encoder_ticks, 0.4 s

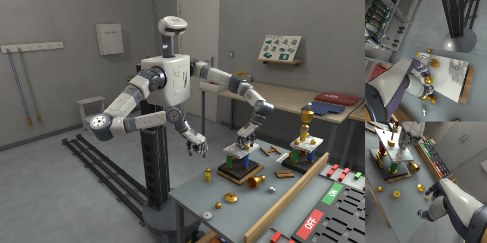R joints -16 63 3 136 47 -65 26, 401 -299 202, 0 0 -100, 96 26 0, 32, tips 15 14 125, 15 79 126, 7 44 74, -10 40 66, -21 39 59. L joints 76 -1 -88 48 103 -86 -99, 560 -52 171, 17 11 -98, 81 55 20, 33, tips 16 -23 124, 23 -71 126, 6 -70 126, -10 -41 63, -22 -39 56. Torso joints 808. Base. Camera 870 -1145 775, -50 78 -38, 85 53 -3
1867,2768,2083,3597,2577,1306,2348,32,15,14,125,15,79,126,7,44,74,-10,40,66,-21,39,59,2915,2039,1050,2600,3223,1071,927,33,16,-23,124,23,-71,126,6,-70,126,-10,-41,63,-22,-39,56,808,0,0,2048

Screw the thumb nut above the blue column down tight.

1866,2768,2085,3597,2578,1306,2348,32,15,15,125,15,80,126,7,44,74,-10,40,65,-21,39,59,2917,2140,1033,2769,3185,1265,1376,33,16,-22,124,23,-71,126,6,-71,126,-10,-41,65,-21,-39,59,808,0,0,2048
